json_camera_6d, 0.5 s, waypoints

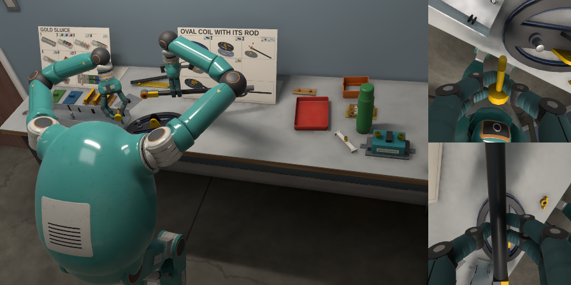R -148 -201 1797, 7 72 69, 9 69 -72, 12, tips 0 -16 144, 12 13 146, -12 12 146. L -386 -116 1817, 20 90 38, 98 -22 1, 9, tips 0 11 146, 12 -9 146, -12 -21 147. Base. Camera 1234, -16 -71 -69
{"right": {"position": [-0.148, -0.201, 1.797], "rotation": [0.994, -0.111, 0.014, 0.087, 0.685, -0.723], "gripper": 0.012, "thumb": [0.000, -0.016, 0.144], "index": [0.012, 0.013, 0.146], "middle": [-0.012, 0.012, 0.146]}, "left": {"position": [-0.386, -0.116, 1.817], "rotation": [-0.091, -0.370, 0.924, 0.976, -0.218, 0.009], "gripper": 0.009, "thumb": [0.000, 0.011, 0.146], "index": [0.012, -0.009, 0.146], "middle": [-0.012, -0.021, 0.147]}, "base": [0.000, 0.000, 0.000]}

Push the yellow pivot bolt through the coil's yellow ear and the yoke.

{"right": {"position": [-0.134, -0.154, 1.838], "rotation": [0.987, -0.160, -0.014, 0.099, 0.672, -0.734], "gripper": 0.000, "thumb": [0.000, 0.013, 0.128], "index": [0.012, -0.012, 0.134], "middle": [-0.012, -0.010, 0.134]}, "left": {"position": [-0.344, -0.078, 1.757], "rotation": [-0.078, -0.375, 0.924, 0.978, -0.208, -0.002], "gripper": 0.000, "thumb": [0.000, 0.004, 0.144], "index": [0.012, -0.005, 0.145], "middle": [-0.012, -0.014, 0.145]}, "base": [0.000, 0.000, 0.000]}
